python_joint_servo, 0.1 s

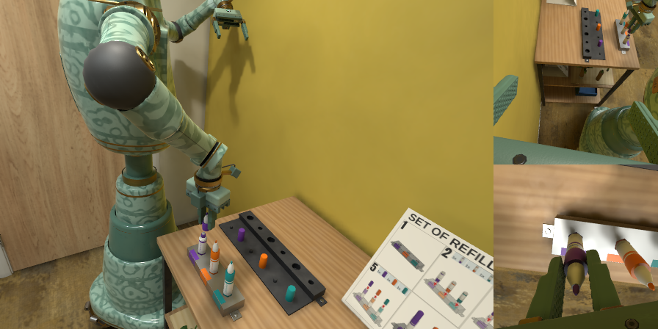R joints 10 88 -61 125 66 -57 -155, 211 -398 138, 3 3 -100, 65 -76 0, 22. L joints 54 71 -20 119 -87 98 -61, 361 243 564, 16 -75 -64, -98 -18 -3, 110. Torso joints 495. Base. Camera 121 -985 636, 26 85 -46, 97 -23 12
right.servo_j([0.183, 1.534, -1.068, 2.180, 1.153, -0.990, -2.705])
right.gripper.move(0.022)
left.servo_j([0.943, 1.247, -0.349, 2.070, -1.516, 1.716, -1.072])
left.gripper.move(0.110)
torso.move(0.495)
base.move(0.000, 0.000, 0.000)

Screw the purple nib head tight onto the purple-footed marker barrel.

right.servo_j([0.169, 1.536, -1.080, 2.175, 1.126, -0.965, -2.800])
right.gripper.move(0.020)
